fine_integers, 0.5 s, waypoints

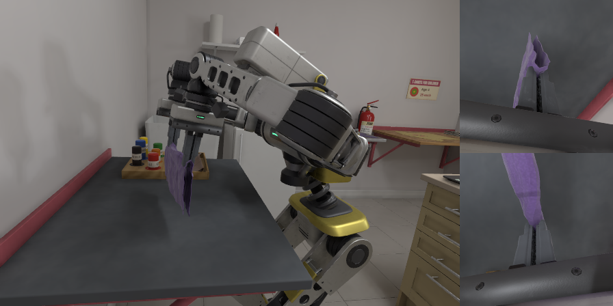R 427 -51 186, 16 15 -98, 98 9 17, 2. L 408 146 187, 17 2 -98, 98 9 17, 3. Base. Camera 497 733 363, -29 -92 -25, -96 29 6
42706,-5115,18635,20853,23033,3472,245,40841,14607,18738,20332,22314,1987,271,0,0,0

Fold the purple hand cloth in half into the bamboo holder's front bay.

42648,-5307,18635,20856,23034,3486,405,40975,14358,18738,20406,22285,1955,479,3,-5,-2335
